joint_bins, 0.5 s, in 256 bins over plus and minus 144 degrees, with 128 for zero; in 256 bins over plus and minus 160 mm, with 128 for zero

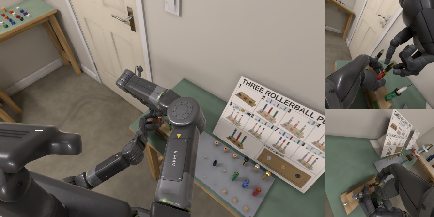R joints 103 0 -107 66 84 -109 146, 538 -48 115, 0 0 -100, 12 -99 0, 17, tips 13 30 124, 24 61 125, 6 64 126, -9 40 58, -22 41 53. L joints 20 1 -47 101 -45 -60 134, 537 -46 56, 73 -61 -32, -64 -77 0, 22, tips 15 -28 124, 25 -64 125, 6 -66 126, -10 -41 57, -22 -41 53. Torso joints 243. Base. Camera 17 -259 868, 57 21 -79, 29 -96 -5

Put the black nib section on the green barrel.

135 135 126 141 127 133 121 68 129 128 128 127 127 128 128 128 128 128 128 131 128 126 131 125 130 128 133 127 127 127 80 128 128 128 128 128 128 128 128 128 128 128 130 128 128 131 129 128 128 128
